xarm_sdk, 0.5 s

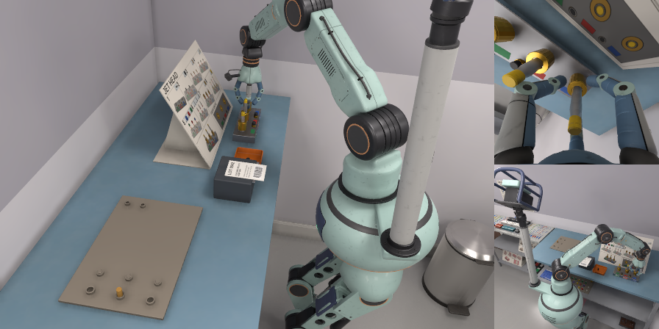R 351 -465 71, 0 5 -100, 11 -99 -5, 37, tips 0 -26 146, 23 13 147, -23 13 147. Base. Camera 209 908 807, 7 -80 -60, -99 -13 6
arm.set_servo_cartesian([350.9, -465.0, 70.6, -177.1, -0.5, 6.4])
arm.set_gripper_position(221)
arm.move_thumb(0.0, -26.3, 146.2)
arm.move_index(22.9, 13.0, 146.5)
arm.move_middle(-23.1, 13.4, 147.0)
base.move(0.0, 0.0, 0.0)

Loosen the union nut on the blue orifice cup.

arm.set_servo_cartesian([351.4, -464.8, 70.6, -178.2, 2.3, -61.3])
arm.move_thumb(0.0, -26.4, 146.1)
arm.move_index(23.0, 13.0, 146.5)
arm.move_middle(-23.2, 13.5, 146.9)
